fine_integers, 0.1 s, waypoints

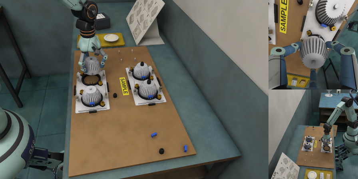R 314 259 115, 0 -1 -100, -98 20 0, 74, tips 0 -44 146, 40 23 146, -39 22 146. Base. Camera 332 -469 637, 18 70 -69, 98 -21 4
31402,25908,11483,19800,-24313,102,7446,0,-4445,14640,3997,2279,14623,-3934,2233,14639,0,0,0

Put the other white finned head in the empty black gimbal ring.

30544,26914,7979,20290,-23954,-12,5951,0,-3048,14373,2116,1208,14173,-2053,1167,14179,-1,77,-1
